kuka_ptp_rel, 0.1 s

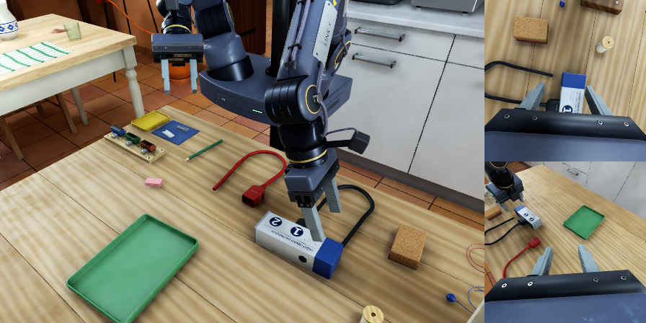R joints -36 24 -5 116 38 0 116, 477 69 227, 56 56 -61, 75 -66 9, 47. L joints 0 39 -26 83 -32 49 97, 518 456 92, 1 39 -92, 99 10 6, 74. Torso joints 466. Camera 937 605 547, -62 -50 -60, -61 79 -2

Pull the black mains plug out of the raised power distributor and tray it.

R: PTP_REL {A1 -1.25, A2 1.56, A3 0.08, A4 -0.53, A5 1.11, A6 -1.84, A7 0.54}
L: PTP_REL {A1 -0.87, A2 2.31, A3 -0.66, A4 -1.72, A5 -1.11, A6 1.01, A7 0.51}
